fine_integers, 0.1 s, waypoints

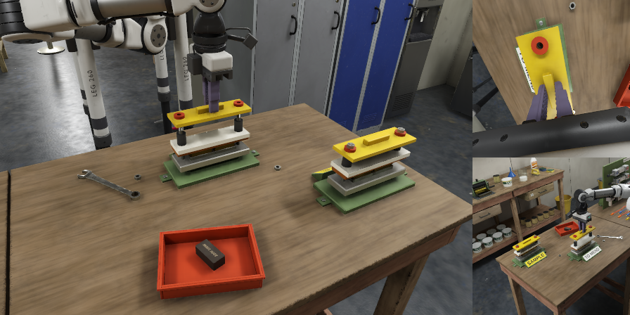R 619 34 1021, 0 0 -100, 100 0 0, 14. Base. Camera 1266 -254 1343, -74 40 -55, 47 88 1
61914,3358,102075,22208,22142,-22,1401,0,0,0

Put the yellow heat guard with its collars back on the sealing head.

61917,3349,101508,22292,22013,83,869,65,1,-1
